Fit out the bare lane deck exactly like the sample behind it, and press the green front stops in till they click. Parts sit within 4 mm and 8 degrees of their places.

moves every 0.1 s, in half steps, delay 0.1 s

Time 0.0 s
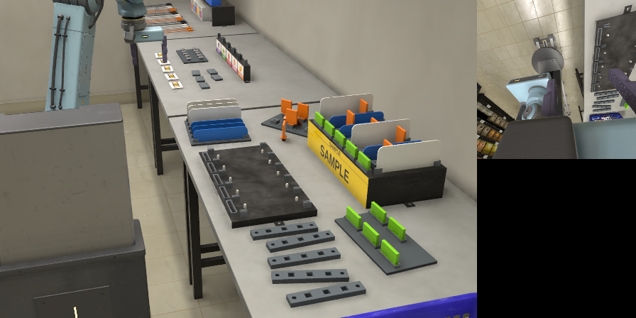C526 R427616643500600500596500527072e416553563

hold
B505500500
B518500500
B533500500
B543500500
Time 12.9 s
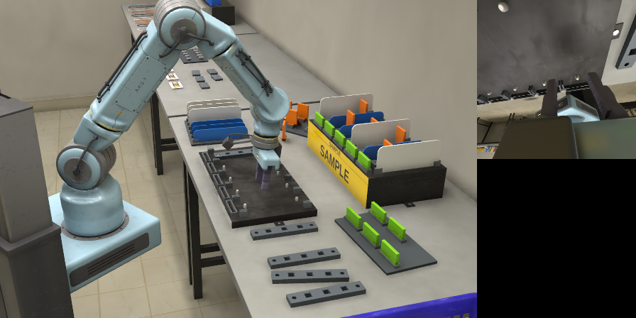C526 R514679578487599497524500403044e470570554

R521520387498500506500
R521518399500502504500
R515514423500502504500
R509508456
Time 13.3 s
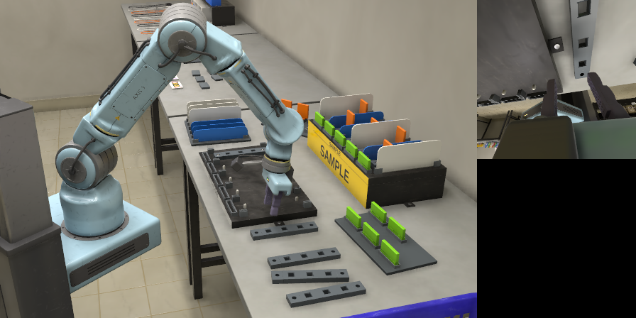C526 R518682557483599497524501403044e472573544

hold
hold
hold
R514516499
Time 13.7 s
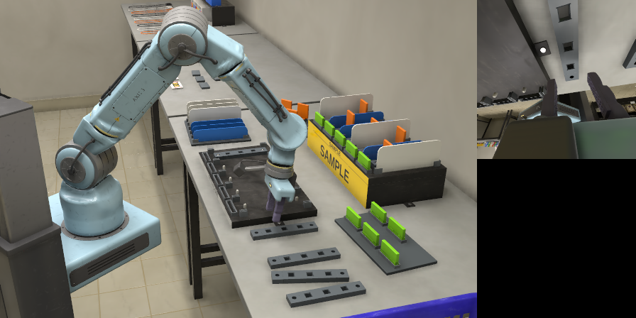C526 R518683555483598497524501403044e472574543

R528530500498498500500
R534536498
R530534498
R518536497
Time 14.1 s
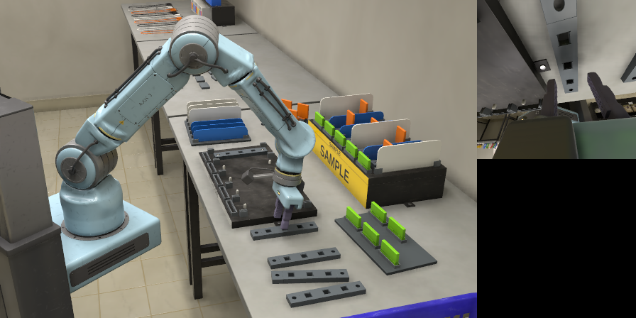C526 R525690554483598496524500403044e479580543

R508536497
R500522496
hold
hold
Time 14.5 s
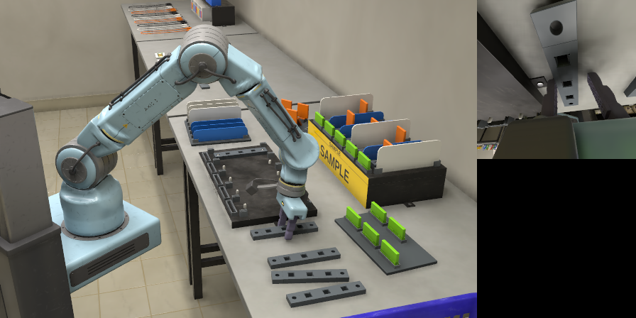C526 R526695554483598496524500403044e482583543

R500498500500500500460
R500500500500500500460
R500500500500500500460
R500500500500500500468
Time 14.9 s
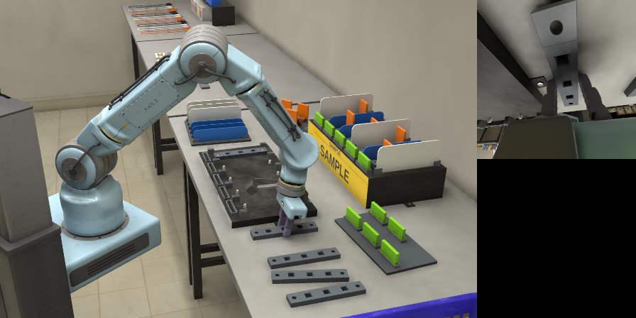C526 R526695554483598496524500403029e482583543

hold
hold
hold
hold
R497466508
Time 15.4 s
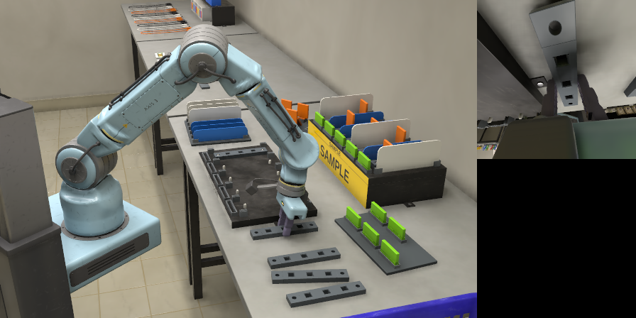C526 R526695554483598496524500403029e482583543

R494434524e465464508
R484430559
R476450593
R470462614500498500500
